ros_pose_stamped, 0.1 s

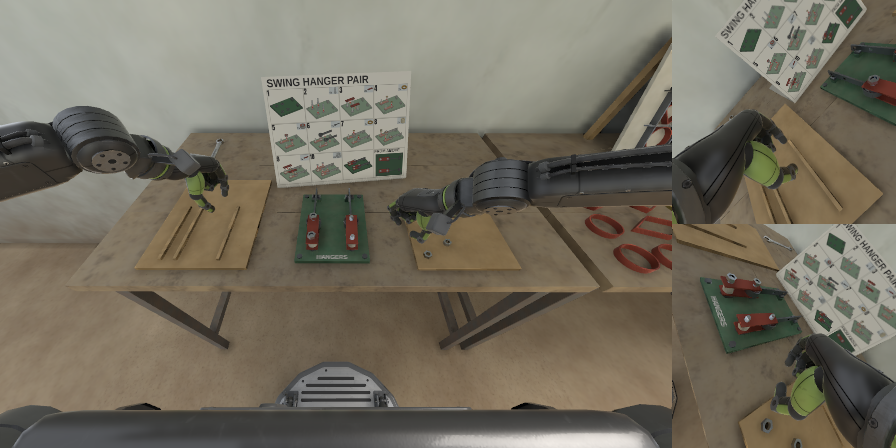R 420 -161 57, 1 0 -100, 80 60 0, 15, tips 17 26 107, 17 68 108, 6 43 74, -10 40 66, -21 39 59. L 466 266 114, 0 0 -100, -97 26 0, 22, tips 15 -21 124, 15 -72 125, 7 -44 74, -10 -40 66, -21 -39 59. Base. Head 0 50. Camera 99 0 463, 64 0 -77, 0 -100 0
right_pose: {position: {x: 0.4198, y: -0.1606, z: 0.0567}, orientation: {x: 0.446, y: 0.895, z: 0.000, w: 0.004}}
right_gripper: {position: 0.0153}
right_thumb: {thumb_x: 0.0170, thumb_y: 0.0255, thumb_z: 0.1067}
right_index: {index_x: 0.0171, index_y: 0.0685, index_z: 0.1079}
right_middle: {middle_x: 0.0060, middle_y: 0.0432, middle_z: 0.0738}
right_ring: {ring_x: -0.0095, ring_y: 0.0402, ring_z: 0.0657}
right_little: {little_x: -0.0212, little_y: 0.0386, little_z: 0.0591}
left_pose: {position: {x: 0.4658, y: 0.2662, z: 0.1138}, orientation: {x: 0.609, y: -0.793, z: -0.001, w: 0.000}}
left_gripper: {position: 0.0215}
left_thumb: {thumb_x: 0.0147, thumb_y: -0.0212, thumb_z: 0.1240}
left_index: {index_x: 0.0152, index_y: -0.0719, index_z: 0.1252}
left_middle: {middle_x: 0.0067, middle_y: -0.0436, middle_z: 0.0741}
left_ring: {ring_x: -0.0099, ring_y: -0.0403, ring_z: 0.0663}
left_little: {little_x: -0.0211, little_y: -0.0389, little_z: 0.0594}
base: {forward: 0.0000, left: 0.0000, turn_left: 0.000}
head: {pan: -0.001, tilt: 0.871}

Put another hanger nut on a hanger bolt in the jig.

right_pose: {position: {x: 0.4208, y: -0.2144, z: 0.0478}, orientation: {x: 0.518, y: 0.855, z: -0.004, w: 0.006}}
right_thumb: {thumb_x: 0.0170, thumb_y: 0.0253, thumb_z: 0.1067}
right_middle: {middle_x: 0.0060, middle_y: 0.0432, middle_z: 0.0739}
right_ring: {ring_x: -0.0096, ring_y: 0.0402, ring_z: 0.0658}
right_little: {little_x: -0.0211, little_y: 0.0386, little_z: 0.0592}
left_pose: {position: {x: 0.4657, y: 0.2663, z: 0.1137}, orientation: {x: 0.609, y: -0.793, z: -0.001, w: 0.000}}
left_gripper: {position: 0.0213}
left_thumb: {thumb_x: 0.0146, thumb_y: -0.0209, thumb_z: 0.1240}
left_index: {index_x: 0.0152, index_y: -0.0718, index_z: 0.1252}
left_middle: {middle_x: 0.0066, middle_y: -0.0437, middle_z: 0.0736}
left_ring: {ring_x: -0.0099, ring_y: -0.0404, ring_z: 0.0663}
left_little: {little_x: -0.0209, little_y: -0.0388, little_z: 0.0594}
base: {forward: -0.0001, left: 0.0001, turn_left: 0.000}
